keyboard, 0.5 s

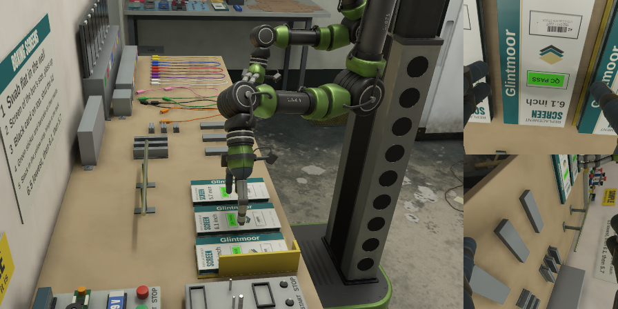R 75 552 1299, -24 47 -85, -13 -88 -45, 126, tips 0 -75 146, 12 75 146, -12 74 147. L 40 604 829, 0 100 0, 14 0 -99, 100, tips 0 59 146, 12 -58 147, -12 -58 146. Base. Camera 1463, 2 50 87, 100 -5 0

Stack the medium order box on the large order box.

L> d1 f31 w2
